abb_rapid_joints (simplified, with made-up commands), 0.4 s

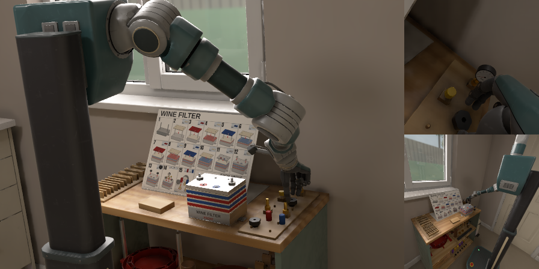R joints 23 47 -50 72 23 -33 49, 545 -346 46, 0 -1 -100, 98 -18 0, 39, tips 15 20 125, 24 74 126, 7 74 126, -10 40 66, -21 39 60. Torso joints 877. Base. Camera -971 -699 701, 89 38 -27, 37 -93 -7
MoveAbsJ [22.6,47.2,-50.0,71.6,23.4,-32.9,49.5], v10, fine, tool0;
g_MoveTo 39.3;
Set_thumb [14.9,19.7,124.6];
Set_index [23.7,73.9,125.8];
Set_middle [6.8,74.0,126.0];
Set_ring [-9.8,40.4,66.0];
Set_little [-21.0,38.9,59.6];
Set_torso [877.0];
Set_base [0.0,0.0,0.0];

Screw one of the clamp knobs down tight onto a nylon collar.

MoveAbsJ [21.7,45.2,-49.7,68.1,21.9,-29.9,49.7], v50, fine, tool0;
g_MoveTo 39.4;
Set_thumb [14.8,19.2,124.5];
Set_ring [-9.9,40.6,65.9];
Set_little [-20.8,39.2,59.2];
